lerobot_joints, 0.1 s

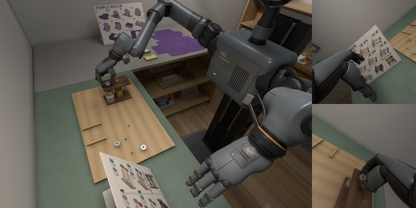R joints 97 87 -106 117 63 -51 74, 618 -294 143, 0 1 -100, 98 -19 -1, 18, tips 16 28 123, 25 62 125, 6 62 124, -14 43 56. L joints 19 73 10 131 70 -96 41, 498 322 269, 0 0 -100, -100 0 0, 96, tips 17 13 122, 29 -106 123, 6 -107 125, -18 -107 121. Torso joints 574. Base. Camera 707 388 660, -34 -62 -71, -90 44 5
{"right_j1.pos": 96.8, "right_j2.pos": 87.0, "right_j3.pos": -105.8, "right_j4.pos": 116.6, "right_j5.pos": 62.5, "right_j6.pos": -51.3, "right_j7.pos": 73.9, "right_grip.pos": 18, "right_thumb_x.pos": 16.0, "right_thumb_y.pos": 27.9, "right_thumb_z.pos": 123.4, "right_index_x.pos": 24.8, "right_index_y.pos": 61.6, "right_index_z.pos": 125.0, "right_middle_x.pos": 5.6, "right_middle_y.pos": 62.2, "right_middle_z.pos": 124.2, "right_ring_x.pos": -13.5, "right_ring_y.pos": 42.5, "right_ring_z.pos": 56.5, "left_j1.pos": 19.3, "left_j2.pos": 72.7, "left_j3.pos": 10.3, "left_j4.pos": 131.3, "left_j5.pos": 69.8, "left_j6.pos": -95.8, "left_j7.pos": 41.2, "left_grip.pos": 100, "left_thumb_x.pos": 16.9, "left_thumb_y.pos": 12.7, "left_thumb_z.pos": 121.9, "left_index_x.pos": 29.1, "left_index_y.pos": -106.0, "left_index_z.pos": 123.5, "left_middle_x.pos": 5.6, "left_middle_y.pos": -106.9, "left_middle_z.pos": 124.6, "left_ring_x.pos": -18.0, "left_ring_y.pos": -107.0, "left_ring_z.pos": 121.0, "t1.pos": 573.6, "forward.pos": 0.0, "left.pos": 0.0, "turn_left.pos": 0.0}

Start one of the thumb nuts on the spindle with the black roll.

{"right_j1.pos": 97.7, "right_j2.pos": 80.0, "right_j3.pos": -105.2, "right_j4.pos": 114.7, "right_j5.pos": 61.7, "right_j6.pos": -69.0, "right_j7.pos": 99.7, "right_grip.pos": 3, "right_thumb_x.pos": 19.2, "right_thumb_y.pos": 41.3, "right_thumb_z.pos": 120.8, "right_index_x.pos": 23.9, "right_index_y.pos": 55.1, "right_index_z.pos": 123.0, "right_middle_x.pos": 5.6, "right_middle_y.pos": 57.8, "right_middle_z.pos": 122.8, "right_ring_x.pos": -13.4, "right_ring_y.pos": 42.4, "right_ring_z.pos": 56.6, "left_j1.pos": 19.2, "left_j2.pos": 72.7, "left_j3.pos": 10.2, "left_j4.pos": 131.2, "left_j5.pos": 69.7, "left_j6.pos": -95.7, "left_j7.pos": 41.1, "left_grip.pos": 100, "left_thumb_x.pos": 16.9, "left_thumb_y.pos": 12.7, "left_thumb_z.pos": 121.9, "left_index_x.pos": 29.1, "left_index_y.pos": -106.0, "left_index_z.pos": 123.5, "left_middle_x.pos": 5.6, "left_middle_y.pos": -106.9, "left_middle_z.pos": 124.6, "left_ring_x.pos": -18.0, "left_ring_y.pos": -107.0, "left_ring_z.pos": 121.0, "t1.pos": 574.1, "forward.pos": -0.1, "left.pos": 0.0, "turn_left.pos": 0.0}
